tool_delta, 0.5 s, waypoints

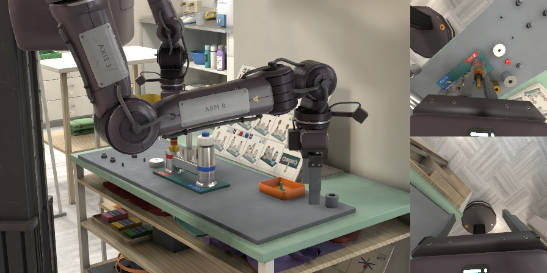R 195 430 1238, 0 100 0, -4 0 -100, 110. L -97 470 1852, 0 100 0, 11 0 99, 22. Base. Camera 608, 0 25 97, 100 2 0

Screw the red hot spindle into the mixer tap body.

R500500500500500500500 L499500500500500364500 B500500500
